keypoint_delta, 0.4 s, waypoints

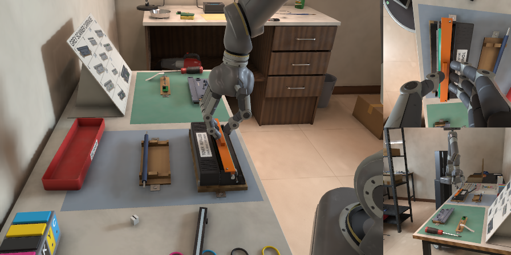R 90 437 750, -11 99 -1, -99 -11 -9, 10, tips 0 -18 176, 30 16 178, 0 16 178, -30 16 178. Camera 547, 1 51 86, 100 -2 0

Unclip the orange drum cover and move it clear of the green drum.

R500518500504501500495500499t500499500i500500500m500500500r500500500
